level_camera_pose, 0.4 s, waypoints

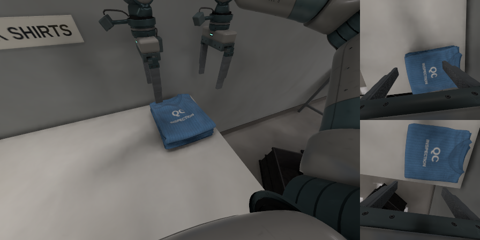R 125 239 479, 0 100 0, -37 0 93, 128. L -96 239 391, 0 100 0, -37 0 93, 128. Base. Head -17 46. Camera 541, 0 72 69, 100 0 0
R531560370500600500463500593128 L476560348500600500463500593128 B500500500 E500500

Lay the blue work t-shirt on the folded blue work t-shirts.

done
